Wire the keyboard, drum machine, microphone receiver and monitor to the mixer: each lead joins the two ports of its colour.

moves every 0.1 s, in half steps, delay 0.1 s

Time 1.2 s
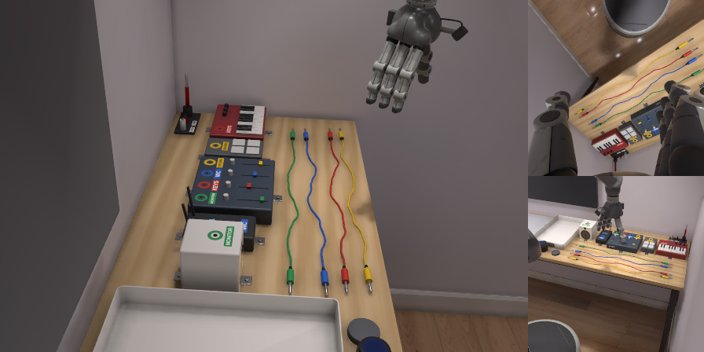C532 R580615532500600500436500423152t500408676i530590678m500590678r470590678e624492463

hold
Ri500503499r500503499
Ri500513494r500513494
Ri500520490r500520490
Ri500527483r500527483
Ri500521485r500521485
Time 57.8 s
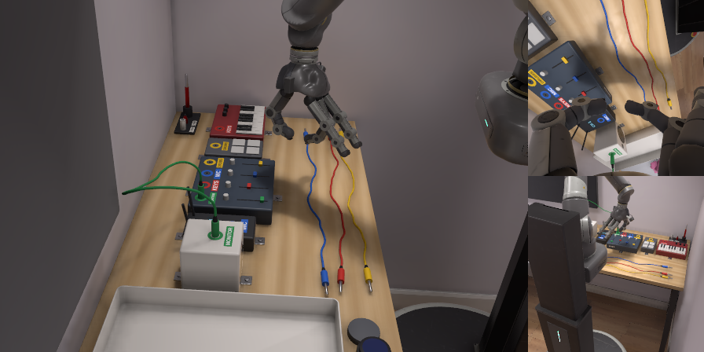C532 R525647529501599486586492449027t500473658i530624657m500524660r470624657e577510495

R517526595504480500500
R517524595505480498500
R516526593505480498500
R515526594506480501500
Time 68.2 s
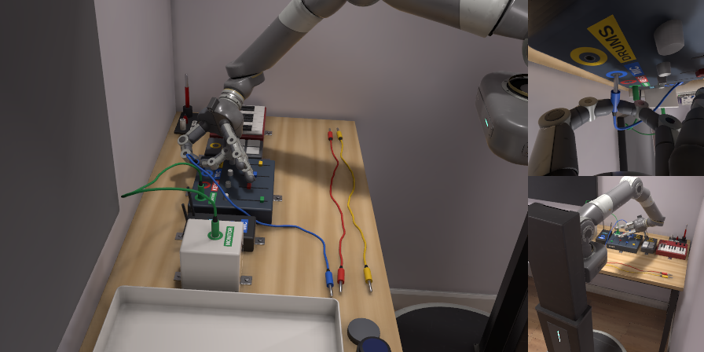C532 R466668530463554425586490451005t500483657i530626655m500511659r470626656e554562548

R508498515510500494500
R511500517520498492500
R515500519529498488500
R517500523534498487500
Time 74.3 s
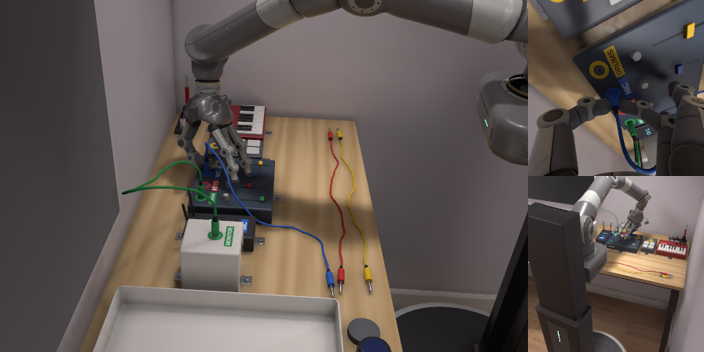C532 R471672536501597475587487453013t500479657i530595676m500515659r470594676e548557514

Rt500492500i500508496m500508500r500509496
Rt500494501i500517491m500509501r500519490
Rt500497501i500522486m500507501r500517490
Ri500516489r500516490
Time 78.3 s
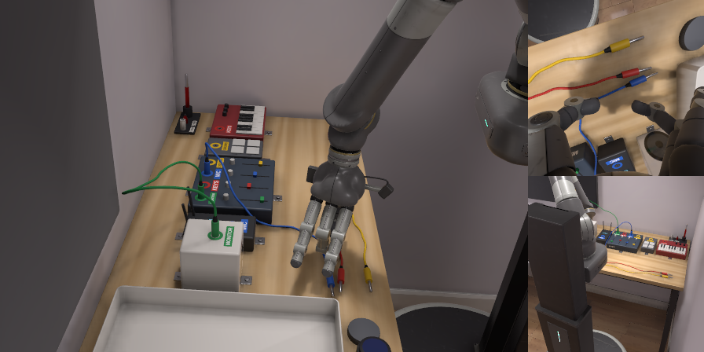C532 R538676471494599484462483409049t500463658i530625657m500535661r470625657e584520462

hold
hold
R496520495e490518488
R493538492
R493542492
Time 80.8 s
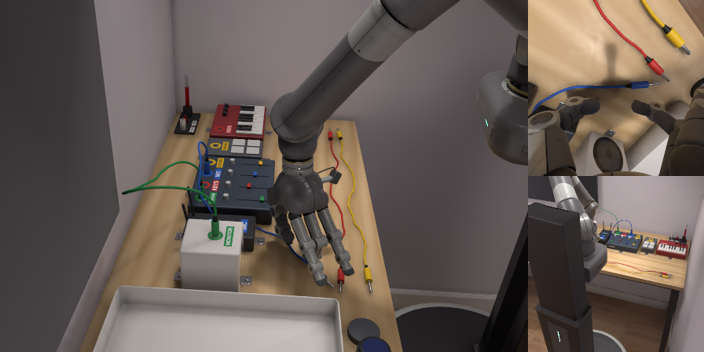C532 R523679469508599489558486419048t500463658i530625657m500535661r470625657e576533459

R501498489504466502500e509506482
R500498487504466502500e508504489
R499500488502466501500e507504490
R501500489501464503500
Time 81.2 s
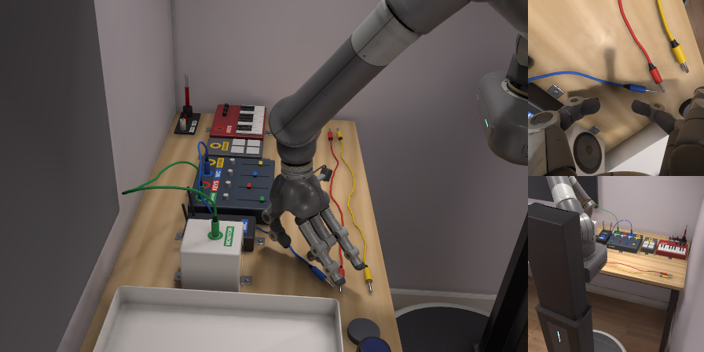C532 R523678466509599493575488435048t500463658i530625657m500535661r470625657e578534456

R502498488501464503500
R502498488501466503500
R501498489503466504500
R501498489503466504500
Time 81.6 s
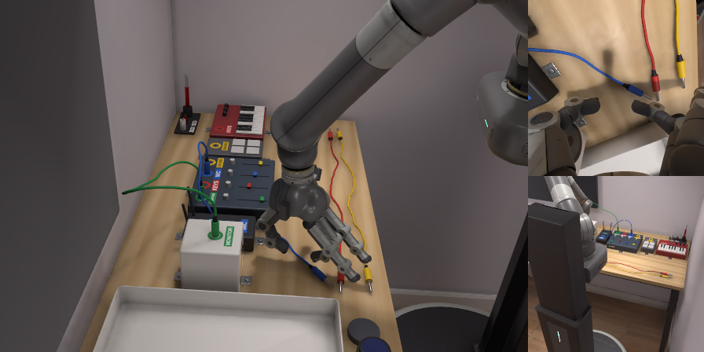C532 R523678464508600496590491458048t500463658i530625657m500535661r470625657e580534454

R500498487501466503500
R502498488501466503500
R501498489501466503500
R500498491501468503500
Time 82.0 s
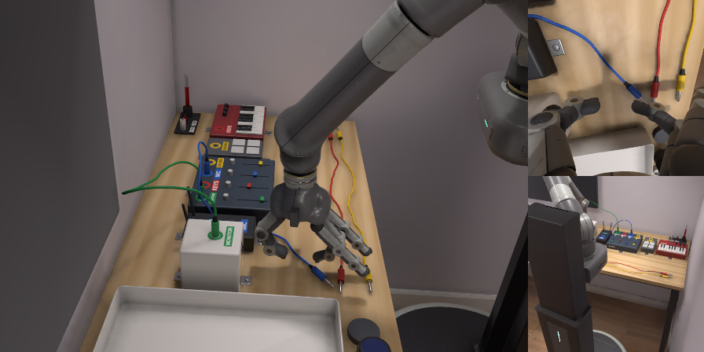C532 R523678461506600499599494487048t500463658i530625657m500535661r470625657e582533453

R500498491499474502500
R501500494499480502500
R500500496501486503500
R501500498500492500500
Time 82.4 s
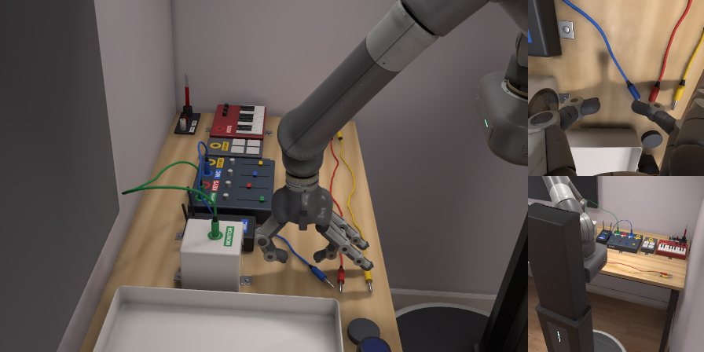C532 R523678460505600500600495501048t500463658i530625657m500535661r470625657e583532452

R501500498500496500500
R500500500
hold
hold
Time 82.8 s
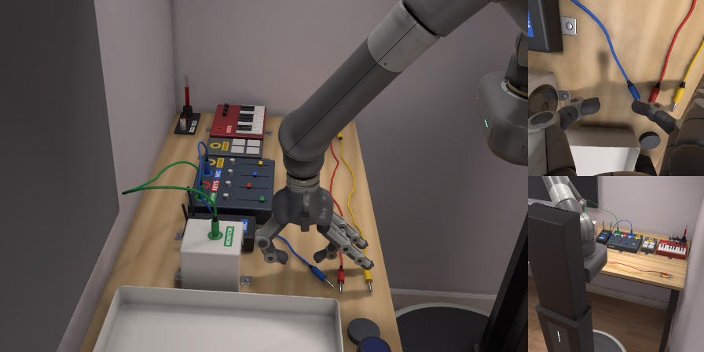C532 R523678459505600500600495503048t500463658i530625657m500535661r470625657e583532452

hold
R504498502500492500500t500508499m500492499
R507496504500484500500t500502500i500499501m500496499
R510494503500478500500t500509496i500497503m500485493r500497502
R512492504500472500500t500504500i500499500m500495500r500500499
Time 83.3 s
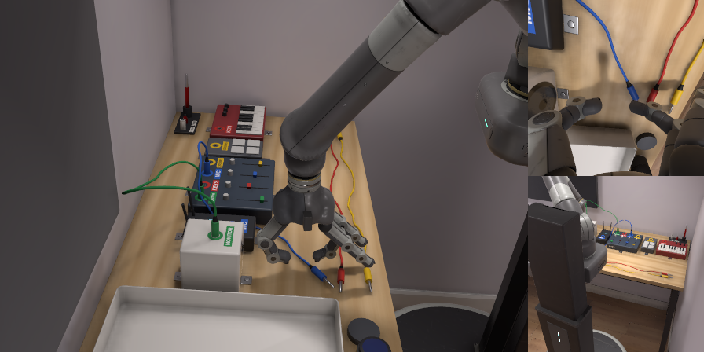C532 R524677460505600501599495511040t500467658i530625657m500530660r470624657e583531453

R512494504500470500500t500505500i500501499m500497501r500501499
R512496504500468500500t500503501m500501503
R513498505501468498500t500499500i500501499m500499500
R515498506501470498500t500508496i500495504m500485493r500495504
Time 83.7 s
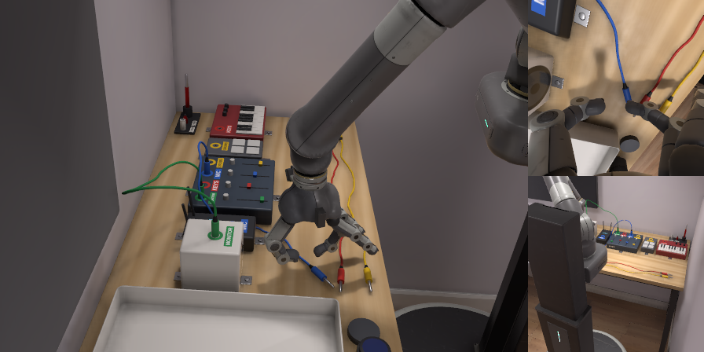C532 R527676461505600502594495534029t500472658i530625657m500525660r470625657e584528454

R516500504500472500500t500502500i500500499m500500501r500499500
R513502505500476500500t500506498i500498502m500494498r500498502
R513506505500484500500t500499502i500503498m500507504r500503498
R512510504500488500500m500505502
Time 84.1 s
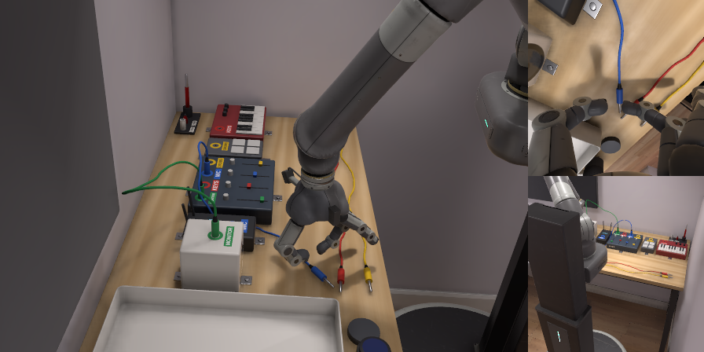C532 R530676462505600503585494553019t500476656i530623658m500518658r470623658e585527455

R507508504r500501499
R504502502
R502500501t500499500
Rr500502498
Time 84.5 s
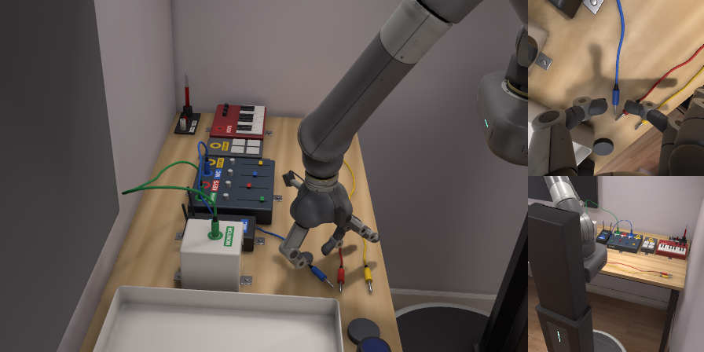C532 R532677462505600503583494556026t500474658i530625657m500524660r470622659e584527455

Rr500503497
hold
R500502500
R502518501498498499500r500504496
R504536502
R501540503499498502500
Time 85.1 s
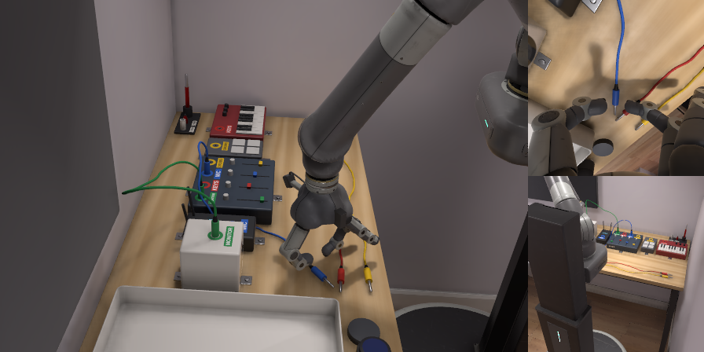C532 R532680462505600503582494556026t500474658i530625657m500524660r470622659e582530455

R502534501
R502526501
R500522500
R500512500
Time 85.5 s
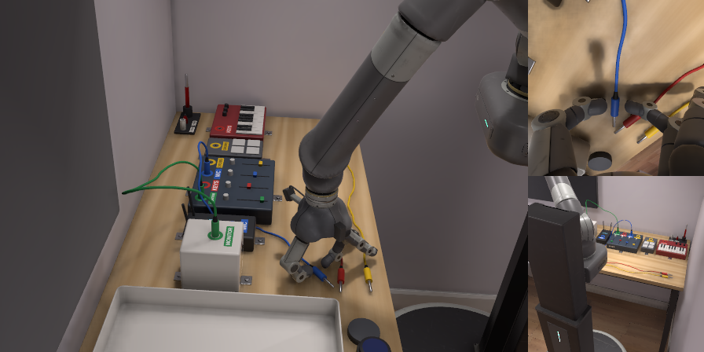C532 R532688463504600503582495557026t500474658i530625657m500524660r470622659e579534455

hold
R502502501
hold
Rt500503501m500496500r500503497
Rt500504501m500495500
R502502501501500498500m500495500
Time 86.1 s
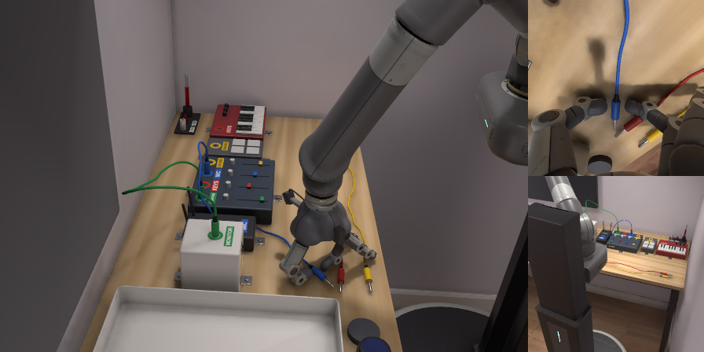C532 R532688463504600502582496557023t500476657i530625657m500522660r470622660e579534455

Rt500503501m500495500r500503497
Rt500503501m500495500
Rm500495500
Rt500503500m500495500
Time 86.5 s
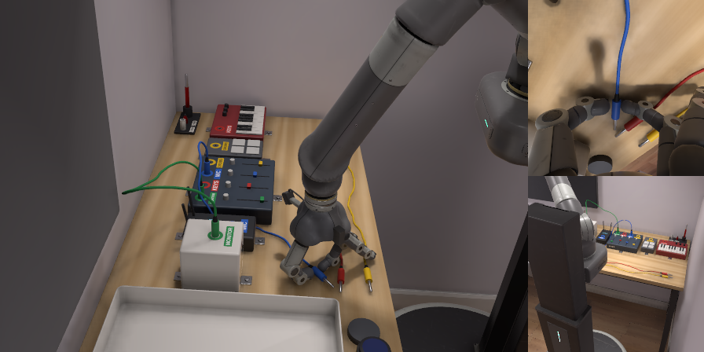C532 R532688462504600503582495557012t500480657i530625657m500515660r470621660e579534455

Rt500504500m500495500
Rt500499500m500499499
Rt500507496i500498502m500487492r500502498
Rt500515491i500494505m500475482r500498501
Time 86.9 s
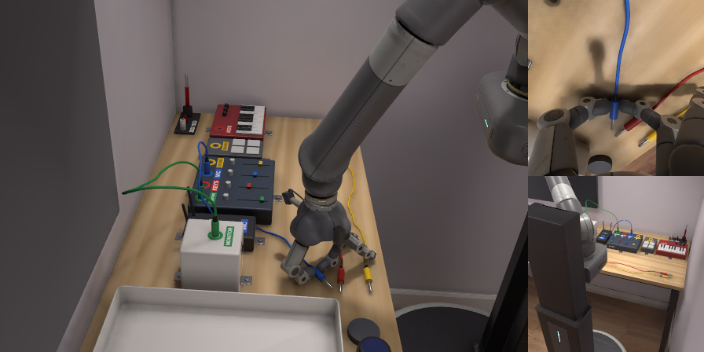C532 R532688462504600503582495557010t500481657i530625657m500514660r470621661e579534455

Rt500520487i500491508m500468475r500495504
Rt500521487i500492507m500468476r500494505
R500494500t500521488i500492506r500495503
R500488500i500492506r500496503
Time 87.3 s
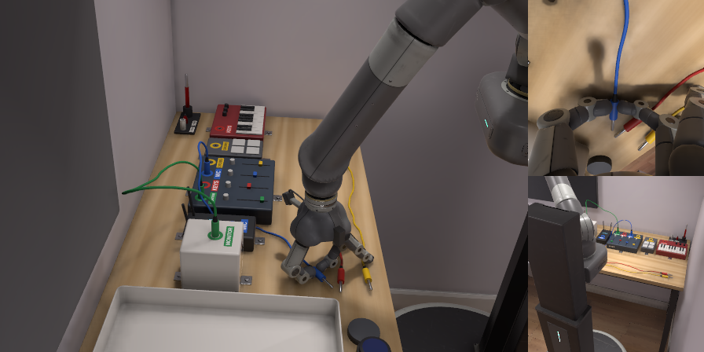C532 R532688463505600503582495557005t500483656i530614666m500511659r470612667e579534455

R500476500m500468476r500496503
R500466500t500521487r500494504
R500458500t500519489m500470479r500498501
R500454500t500517491m500472482r500501499
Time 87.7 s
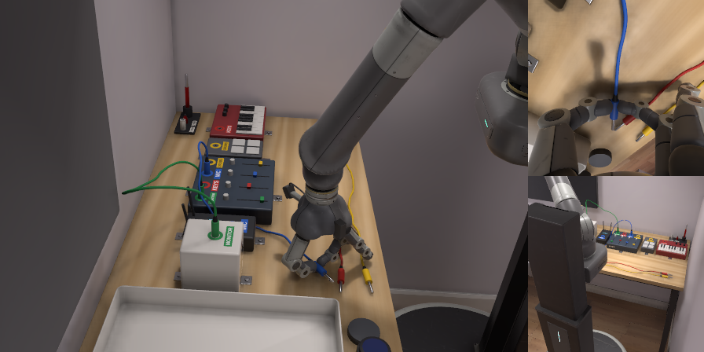C532 R532681463504600503582495557005t500483657i530609670m500512659r470606671e582529455

R502462501t500515492i500501499m500475484r500501499
R500474500i500502498r500499500
R499486502
Ri500505497r500498501
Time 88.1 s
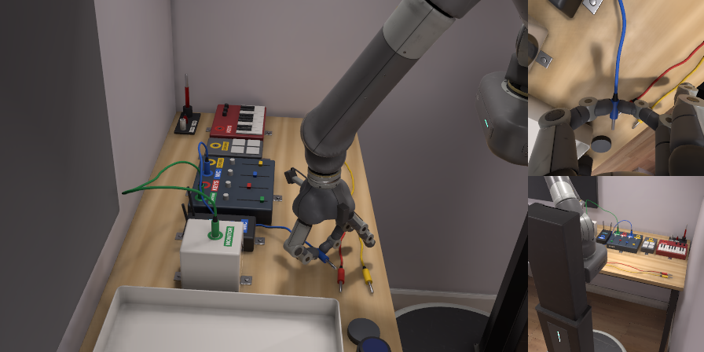C532 R532675463504600503582495557005t500483657i530606671m500512660r470607671e586525456

R500500500r500497502
hold
Ri500508494r500509494
Ri500508494r500519486
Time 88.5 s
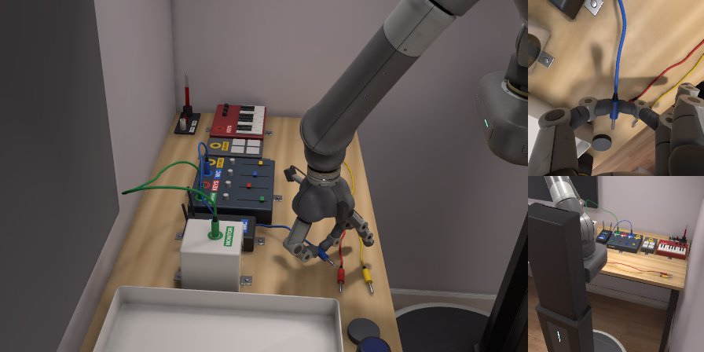C532 R532675463505600503582495557005t500483657i530610669m500512660r470604672e586525456

Ri500508494r500519486
Ri500508494r500513489
Ri500508493
Ri500508493
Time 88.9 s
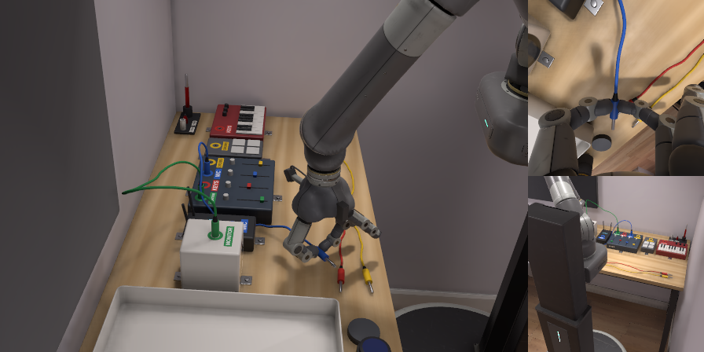C532 R532675463505600503582495557005t500483657i530618663m500512660r470624658e586525456

Ri500507493r500504496
Ri500507493
hold
hold
R487482507507498504500
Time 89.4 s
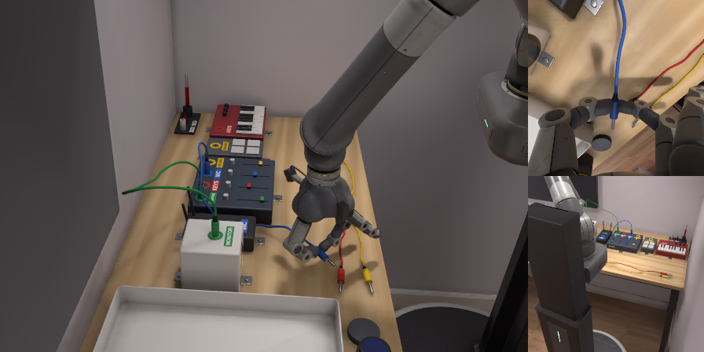C532 R532675463505600503582495557005t500483657i530621660m500512660r470623659e586525456

R475464516516498508500
R467452519523498512500
R461450522528498515500
R458454523530498516500
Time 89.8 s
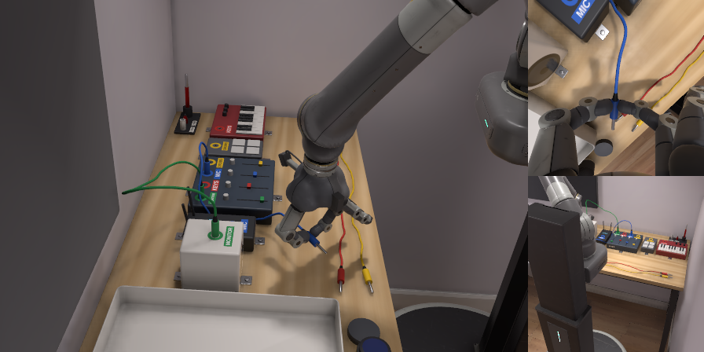C532 R524664468494598521581492558005t500483657i530621660m500512660r470623658e595525448

R458462523532498517500
R459470521534498518500
R460474520533498520500e549568429
R460476520531498519500e550582427
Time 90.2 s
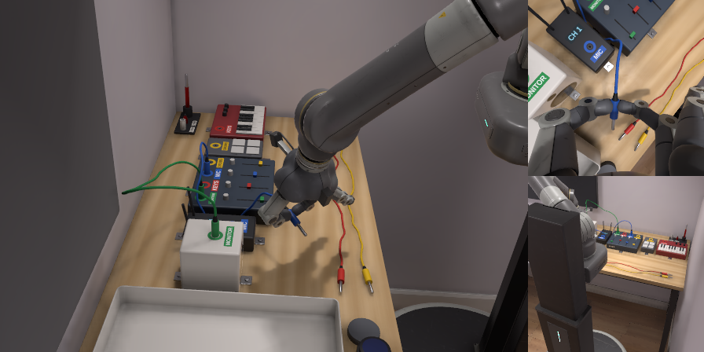C532 R514657473482589543582490556005t500483657i530621660m500512660r470623658e605535435

R461478518531498519500e546592434
R460482520533498520500
R458486523530498520500
R451494528528498520500e519606465
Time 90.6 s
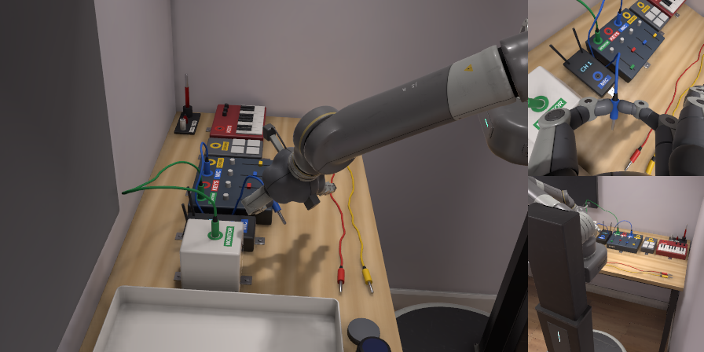C532 R505653478470573561583489555005t500483657i530621660m500512660r470623658e612554423

R444504536526498519500e502616474
R443518540519500515500
R444528541513500509500
R448534542508498506500
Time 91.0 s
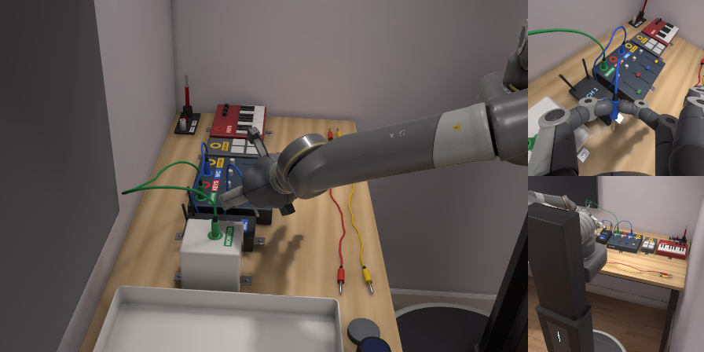C532 R493656486464562570584489553005t500483657i530621660m500512660r470623658e608574421

R452534538504498505500
R464528529503500504500
R475520521503500504500
R487510511
